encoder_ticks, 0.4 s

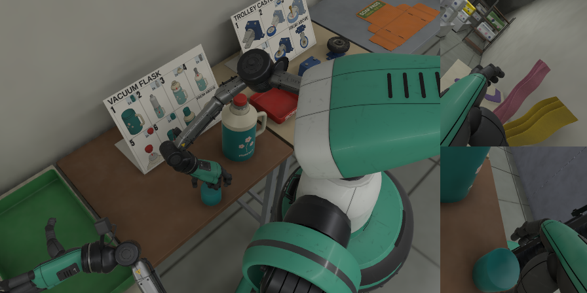R joints 88 17 -120 81 -70 92 26, 373 -111 83, 0 0 -100, -84 -55 0, 84, tips 15 -2 124, 24 96 125, 6 96 125, -10 40 66, -22 39 60. L joints 6 37 -5 124 -38 -65 143, 540 380 404, 100 1 -3, 0 -99 -15, 96, tips 15 37 106, 21 -129 107, 4 -130 108, -12 -131 105, -31 -125 83. Torso joints 355. Base. Camera 22 471 1130, 29 -55 -78, -89 -46 -2
3052,2243,685,2969,1248,3093,2345,84,15,-2,124,24,96,125,6,96,125,-10,40,66,-22,39,60,2120,2464,1989,3456,1617,1313,3680,96,15,37,106,21,-129,107,4,-130,108,-12,-131,105,-31,-125,83,355,0,0,2048

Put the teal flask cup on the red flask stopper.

3021,2227,676,2936,1234,3075,2334,84,15,-2,124,24,96,125,6,96,125,-10,40,66,-21,39,60,2120,2464,1989,3456,1617,1313,3680,96,15,37,106,21,-130,107,4,-130,108,-12,-130,106,-31,-125,83,355,0,0,2048
